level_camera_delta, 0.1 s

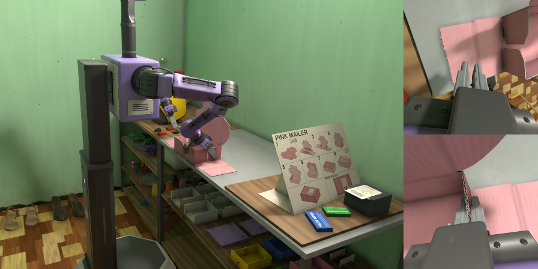R 85 612 1639, 60 72 34, 48 1 -88, 6. L -135 559 1943, 39 88 -27, 12 -34 -93, 9. Base. Camera 649, 1 30 95, 100 -4 0

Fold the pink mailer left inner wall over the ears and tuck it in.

R502505499502501496494 L496529548492455488491 B500500500
